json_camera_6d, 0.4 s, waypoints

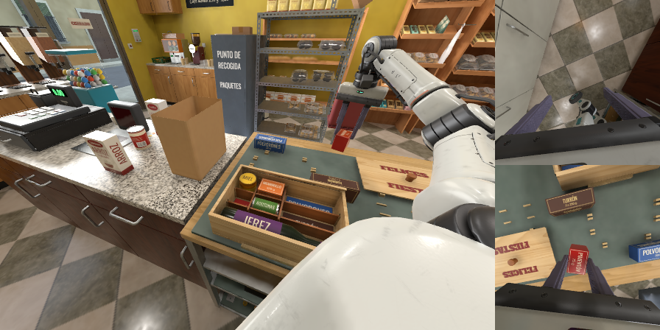R 367 -120 622, 1 78 63, -76 -40 51, 46. L -452 467 19, 0 79 62, -18 -61 77, 128. Base. Head -40 38. Camera 473, 0 -79 -62
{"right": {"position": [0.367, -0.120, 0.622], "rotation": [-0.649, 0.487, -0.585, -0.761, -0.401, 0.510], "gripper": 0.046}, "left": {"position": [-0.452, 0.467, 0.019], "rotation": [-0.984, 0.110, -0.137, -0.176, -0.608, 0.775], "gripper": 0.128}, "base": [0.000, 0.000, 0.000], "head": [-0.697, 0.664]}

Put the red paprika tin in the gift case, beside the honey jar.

{"right": {"position": [0.235, -0.078, 0.564], "rotation": [-0.904, 0.266, -0.335, -0.428, -0.560, 0.709], "gripper": 0.040}, "left": {"position": [-0.451, 0.467, 0.020], "rotation": [-0.984, 0.110, -0.137, -0.176, -0.608, 0.774], "gripper": 0.128}, "base": [0.000, 0.000, 0.000], "head": [-0.697, 0.664]}
